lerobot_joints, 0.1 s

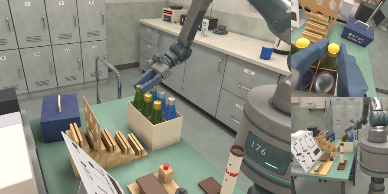R joints 80 47 113 94 55 23, 326 -508 200, 84 -10 -53, -12 -99 0, 29. Torso joints 240. Base. Camera 840 244 628, -53 -71 -46, -81 58 3
{"j1.pos": 80.0, "j2.pos": 47.2, "j3.pos": 113.4, "j4.pos": 94.4, "j5.pos": 54.7, "j6.pos": 22.5, "grip.pos": 32, "t1.pos": 239.6, "forward.pos": 0.0, "left.pos": 0.0, "turn_left.pos": 0.0}

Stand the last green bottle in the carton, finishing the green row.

{"j1.pos": 79.9, "j2.pos": 48.2, "j3.pos": 113.1, "j4.pos": 94.8, "j5.pos": 54.6, "j6.pos": 22.0, "grip.pos": 1, "t1.pos": 239.8, "forward.pos": 0.1, "left.pos": 0.0, "turn_left.pos": 0.0}
